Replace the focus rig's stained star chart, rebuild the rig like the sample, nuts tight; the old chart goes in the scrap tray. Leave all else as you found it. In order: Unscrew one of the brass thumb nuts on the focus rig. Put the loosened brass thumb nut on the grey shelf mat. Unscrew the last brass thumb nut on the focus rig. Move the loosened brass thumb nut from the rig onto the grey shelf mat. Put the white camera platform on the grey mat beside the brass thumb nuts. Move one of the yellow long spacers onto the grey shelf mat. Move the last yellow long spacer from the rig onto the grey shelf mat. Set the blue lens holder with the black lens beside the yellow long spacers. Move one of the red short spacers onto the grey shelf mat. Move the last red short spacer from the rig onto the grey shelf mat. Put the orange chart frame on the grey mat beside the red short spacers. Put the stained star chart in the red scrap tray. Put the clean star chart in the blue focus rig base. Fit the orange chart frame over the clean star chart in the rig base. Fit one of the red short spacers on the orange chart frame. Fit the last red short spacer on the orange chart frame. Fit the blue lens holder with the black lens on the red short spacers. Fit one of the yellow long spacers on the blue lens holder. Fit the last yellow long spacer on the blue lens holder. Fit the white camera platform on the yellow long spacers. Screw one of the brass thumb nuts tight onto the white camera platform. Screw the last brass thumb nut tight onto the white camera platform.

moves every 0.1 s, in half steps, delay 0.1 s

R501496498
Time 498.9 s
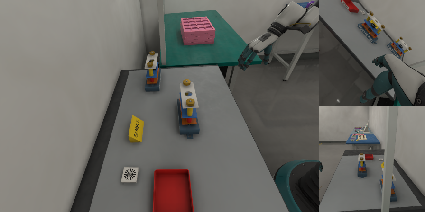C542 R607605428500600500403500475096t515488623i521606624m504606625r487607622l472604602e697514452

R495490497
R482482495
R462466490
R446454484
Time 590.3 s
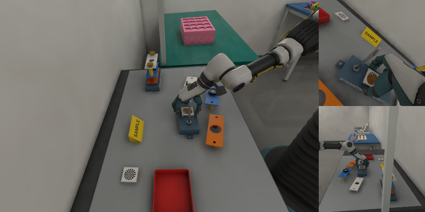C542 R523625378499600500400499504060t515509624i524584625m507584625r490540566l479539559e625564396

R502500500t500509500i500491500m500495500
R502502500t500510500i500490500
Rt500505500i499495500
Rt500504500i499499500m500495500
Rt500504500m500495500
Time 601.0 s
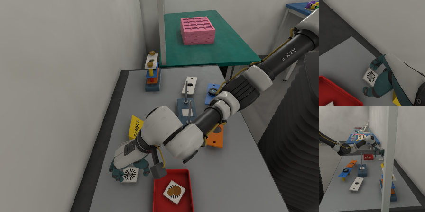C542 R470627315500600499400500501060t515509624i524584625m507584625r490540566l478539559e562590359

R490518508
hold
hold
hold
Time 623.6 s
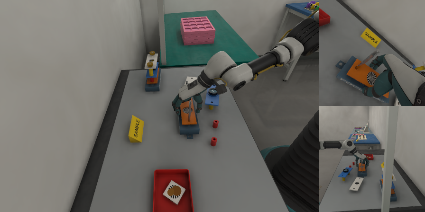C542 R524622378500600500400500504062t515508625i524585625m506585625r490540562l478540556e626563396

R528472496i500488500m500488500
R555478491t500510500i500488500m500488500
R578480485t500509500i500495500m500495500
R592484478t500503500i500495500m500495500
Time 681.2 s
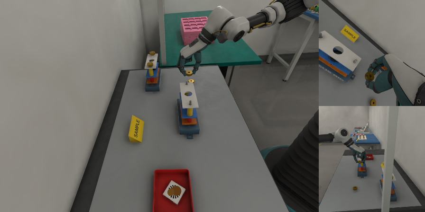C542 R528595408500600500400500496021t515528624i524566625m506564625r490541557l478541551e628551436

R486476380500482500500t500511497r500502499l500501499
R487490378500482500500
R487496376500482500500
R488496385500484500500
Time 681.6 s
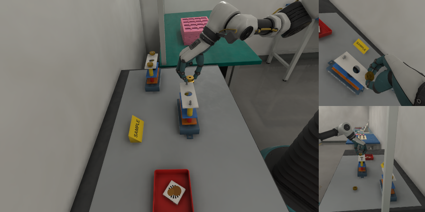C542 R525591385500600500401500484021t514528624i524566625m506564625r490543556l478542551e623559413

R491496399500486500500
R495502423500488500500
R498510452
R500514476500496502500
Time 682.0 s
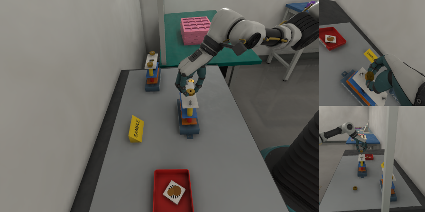C542 R523592367501600500403501475021t514528624i524565625m506564625r490543556l478542551e621560398

hold
hold
hold
hold
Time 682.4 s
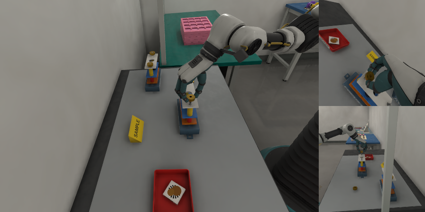C542 R523594365500600500403500474021t514528624i524565625m506564625r490543556l478542551e621560397

hold
R504498500
R504502500
R504504500
R504506500m501495499
R502506500
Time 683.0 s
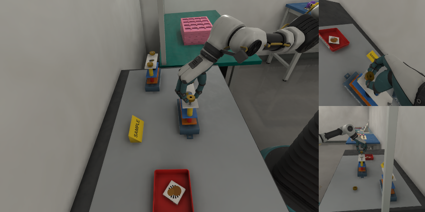C542 R523595365500600500403500474021t514528624i524565625m506564625r490543556l478542551e622560397

R502508498
R502506498
R504506498
hold
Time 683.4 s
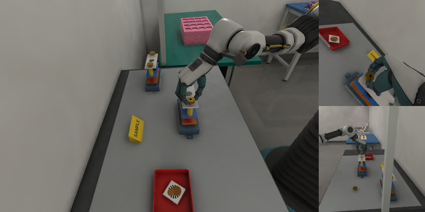C542 R523597365500600500403500474022t514528624i524565625m507565626r490543556l478542551e622561397

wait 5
Rt502511497m499494497
hold
Rt502509498i499495499m500495498
R502494500500498500500t501504499i500498499m500498499
R502494500500496500500t500499500i500501500m501501501
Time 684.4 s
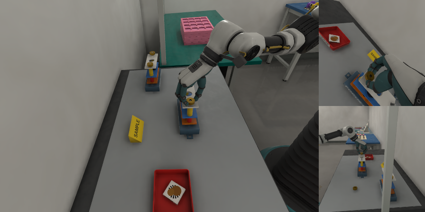C542 R523598365500600500403500474022t514529624i524566625m506565625r490543556l478542551e622561397

R502494498500498500500t500497500i500503500m500503500
R504496496500502500500t500499500i500501500m500501500
R509498469500504500500t500498500i500502500m500502500
R516498437t500497500i500502500m500503500
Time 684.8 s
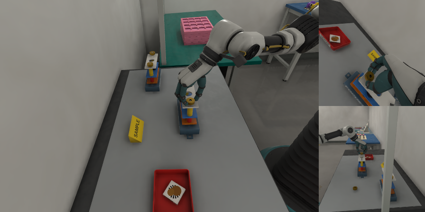C542 R523598365500600500403500474026t514526624i524568625m506567626r490543556l478542551e622561395

R526498458t500497500m500503500
R532498521m500503500r500499502l500499501
R513498579t501499500r500498506l501497503
R481496599t501499500r500498504l500498504
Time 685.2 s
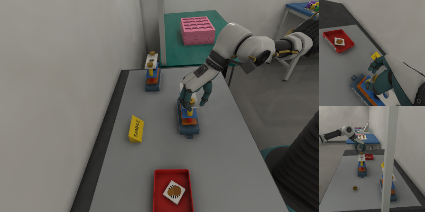C542 R528598361500600500403500474034t514523624i524570625m507574627r490543557l478542551e626563397

R451498576m498492498
R441500529i497493499m499493498r500500502l500500502
R460496456m500498499r500500503l501500502
R490494409
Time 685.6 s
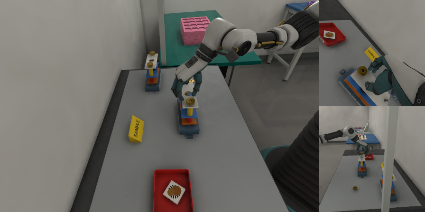C542 R518598372500600500403500475033t515523624i524570625m506571625r490541561l478540555e618557397

R530496404i500501500r500500502l500500502
R559494425r500500502l500500502
R562494479t515512500
R546498546t505506500l500500502
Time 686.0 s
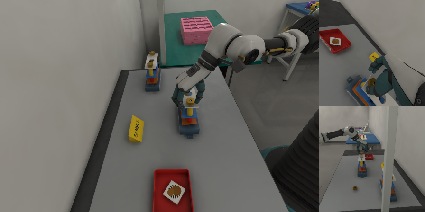C542 R524598357500600500403500474035t513520624i523571625m507570625r490541564l478540557e624562390

R508498589t501502500r500499501
R473498598t499500500l501500501
R450500568m497490498r500499501
R445498513t499499500i498492499l501499501
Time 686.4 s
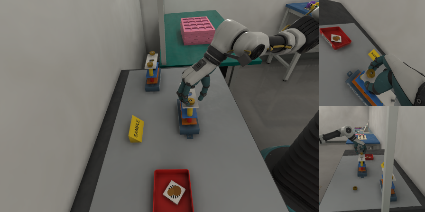C542 R524598371500600500403500474035t516524624i524575626m507572625r490540565l478540559e622560403

R465494445i500497500m500499500
R496494403i500499500m500501500
R536496409
R562496431t511503501
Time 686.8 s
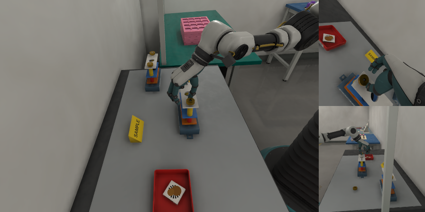C542 R518598364500600502403501475040t501515623i524570625m506570625r490540566l479539560e619558391

R559494489t516512500
R541498554t504505500
R502498593t500501500
R467498595m500498500
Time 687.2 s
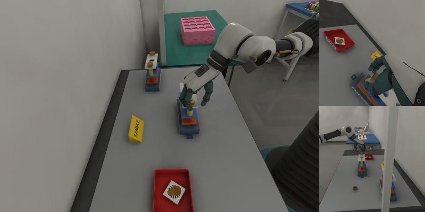C542 R528598362499600500403499474035t517524624i524570625m507578626r490540566l479539560e625563399

R446502559m499489498
R446498501i498493499
R469494437t499500500i500499500m500499500
R505494402m500501500
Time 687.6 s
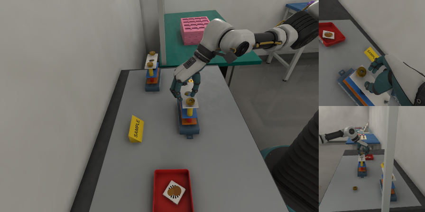C542 R518599371500600500403500475032t516523624i523570625m506570625r490540566l479539560e618557396

R542496411
R566494437t513504501
R558494503t515512500
R536498565t504504500
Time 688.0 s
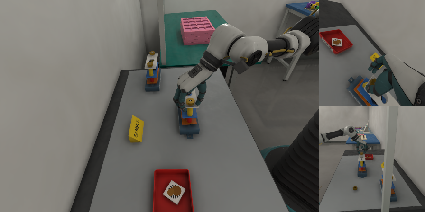C542 R525598357500600500403500474034t514521625i524571625m506571625r490540566l479539560e625562391

R495498596t500501500
R461498595t498499500
R445502551m498489498
R447498491i498493499m499497500
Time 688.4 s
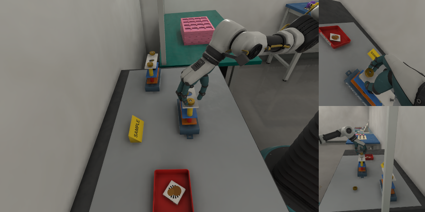C542 R523599372500600500403500474034t516523624i524573626m507572625r490540566l479539560e621559402

R476494428i499498500
R511494399m500501500
R548494416i500501500
R567494448t514507501
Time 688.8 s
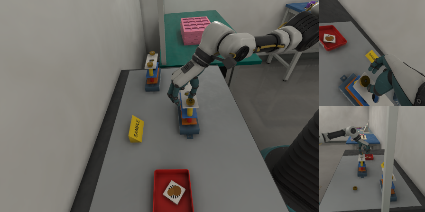C542 R519599362501600501403501474043t502512624i523570625m506570625r490540566l479539560e620559390

R555496519t510510500
R530500575t502503500
R487496597t499500500
R456498588m499494499
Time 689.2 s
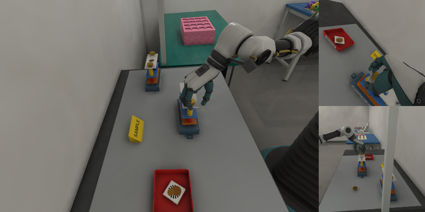C542 R527598364499600500403499474038t517524624i524572625m508580627r490540566l479539560e625562400

R444500541i499494499m499490498
R450496477m500498500
R483494420i500499500
R519494397
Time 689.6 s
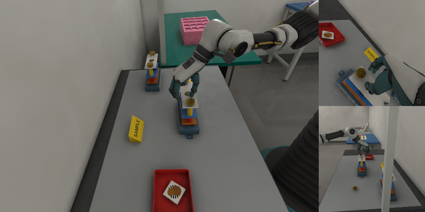C542 R517599369500600500403500475032t515523624i524570625m506570625r490540566l479539560e618557394

R551496420
R568494456t517507501
R552496531t510509500
R523498580t502502500
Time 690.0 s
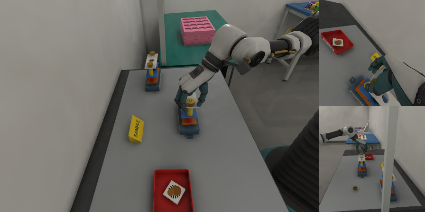C542 R526599358500600500403500474034t515522625i524571625m506570625r490540566l479539560e625563392

R482496591t499500500
R457500572
R462500541t498499500m499491498
Ri499496500m500498500
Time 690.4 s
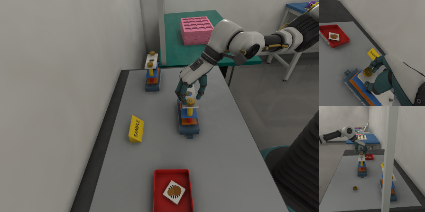C542 R522599372500600500403500474034t516523625i524572625m506571625r490540566l479539560e621559401

R498494498
Rm500501500
hold
R495498492
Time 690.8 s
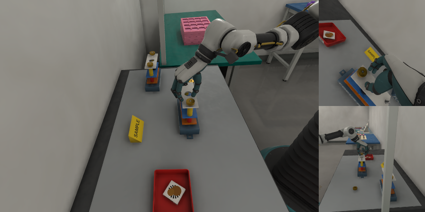C542 R521599372500600500403500475033t515523625i524570626m506570625r490540566l479539560e621559401

R479498470
R479498442
R505496416
R541496417
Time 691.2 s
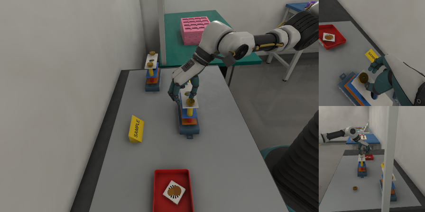C542 R518599366500600501403501475037t508518624i524570626m506571625r490540566l479539560e618557392

R565496447t513508500
R557496509t512512499
R530498571t503503500
R491496598t499500500
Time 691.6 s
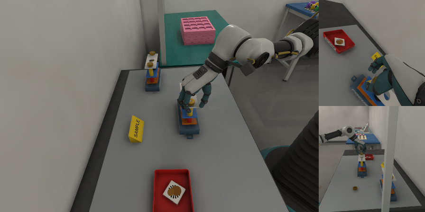C542 R527599360500600500403500474032t517524624i524570626m506571625r490540566l479539560e626563396

R456498586
R446500547m499491498
R452496476i499495499m500498500
R481494422i500499499
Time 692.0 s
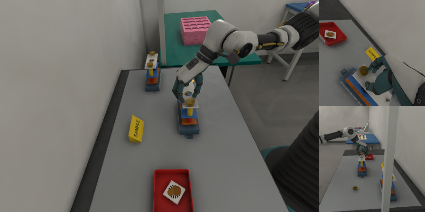C542 R519599373500600500403500474032t515523624i524571626m506570625r490540566l479539560e619558398

R521494399m500501500
R551494418i500501500
R566494460t517507501
R552496527t510508500
